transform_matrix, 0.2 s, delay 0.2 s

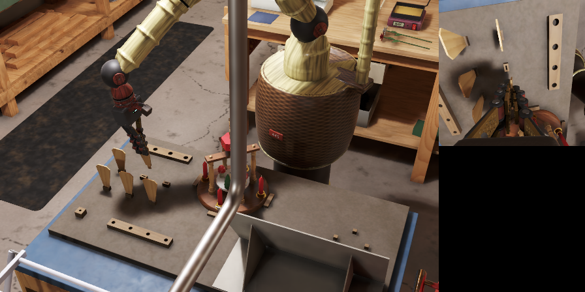R 663 -194 153, -11 14 -98, -98 -17 8, 2. Base. Camera 1538 907 1245, -59 -52 -62, -65 76 -3
matrix: 0.157 -0.982 -0.105 0.663 -0.975 -0.172 0.144 -0.194 -0.160 0.080 -0.984 0.153; gripper: 0.002
base: 0.000 0.000 0.000

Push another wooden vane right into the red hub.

matrix: -0.049 -0.971 -0.234 0.642 -0.922 -0.046 0.384 -0.171 -0.384 0.235 -0.893 0.172; gripper: 0.000
